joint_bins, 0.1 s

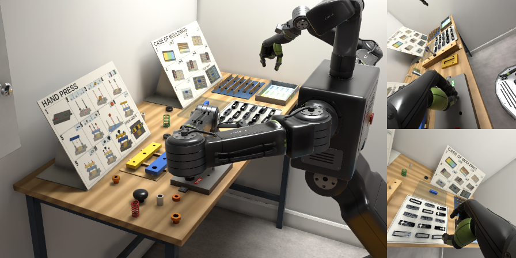R joints 118 98 -86 130 79 -93 48, 343 -420 231, 0 1 -100, 94 -34 -1, 27, tips 15 18 125, 15 76 126, 7 44 74, -10 40 66, -21 39 60. L joints 86 49 -97 127 79 -48 5, 355 59 54, 0 1 -100, -27 96 1, 0, tips 15 -40 124, 22 -52 126, 4 -53 126, -12 -47 121, -27 -49 110. Torso joints 343. Base. Camera -176 1340 828, 39 -81 -43, -90 -44 2

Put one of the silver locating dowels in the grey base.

128 128 128 128 128 128 128 72 128 128 128 128 128 128 128 128 128 128 128 128 128 128 128 127 128 128 128 126 129 128 0 128 128 128 128 128 128 128 128 128 128 128 128 128 128 128 128 128 128 128
